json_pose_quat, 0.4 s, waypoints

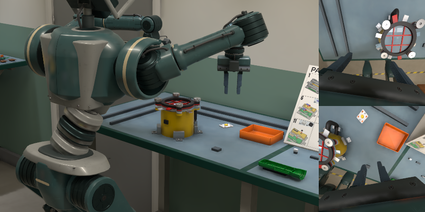R 468 -254 192, 0 0 -100, 58 -82 0, 32. L 385 50 197, 0 1 -100, -30 -96 -1, 110. Base. Camera -1089 -1207 659, 74 61 -28, 64 -77 1
{"right": {"position": [0.468, -0.254, 0.192], "rotation": [0.001, -0.953, -0.303, -0.003], "gripper": 0.032}, "left": {"position": [0.385, 0.050, 0.197], "rotation": [0.005, -0.989, 0.150, 0.002], "gripper": 0.110}, "base": [0.000, 0.000, 0.000]}

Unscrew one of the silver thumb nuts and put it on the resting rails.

{"left": {"position": [0.371, 0.018, 0.176], "rotation": [0.006, -0.884, 0.468, -0.001]}}
